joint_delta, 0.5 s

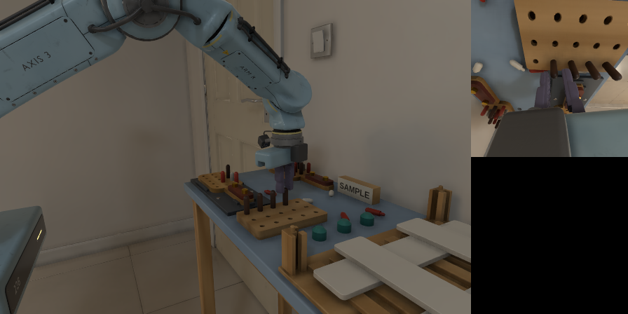R joints 18 57 31 74 -49 67 73, 689 -21 63, 0 -1 -100, -96 -28 0, 18. Torso joints 498. Base. Camera 342 -554 278, 38 90 -23, 92 -40 -4

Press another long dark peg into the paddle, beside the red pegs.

R499507497505501486508499 B500500500
